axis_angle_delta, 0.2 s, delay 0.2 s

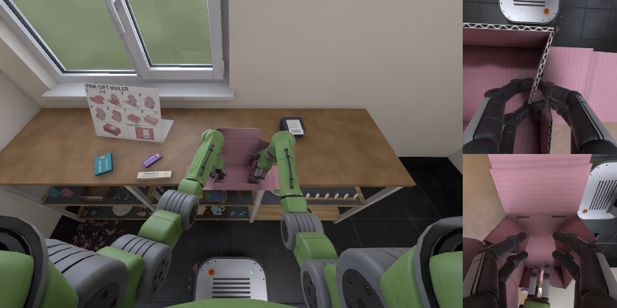R 535 -109 866, 5 34 -94, -100 2 -5, 42, tips 18 -29 146, 18 29 147, -18 29 147, -18 -29 147. L 537 80 815, -10 2 -100, -1 100 2, 0, tips 17 -3 142, 18 -16 145, -18 3 137, -18 17 143. Base. Head 0 54. Camera 102 0 1608, 58 0 -81, 0 -100 0

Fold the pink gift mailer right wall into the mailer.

right position: -1.2 -2.1 3.9; rotation: -0.41 0.25 -0.88 8.3; gripper: 4.2; thumb: 0.0 0.0 0.1; index: 0.0 0.0 0.0; middle: 0.0 0.1 0.0; ring: 0.0 0.0 0.0
left position: -0.4 -0.1 -1.1; rotation: -0.38 0.92 0.00 1.6; thumb: 0.0 -1.3 -0.9; index: 0.0 1.7 -0.6; middle: 0.0 0.8 -0.5; ring: 0.0 -0.5 0.2
base: 0.0 0.0 0.0
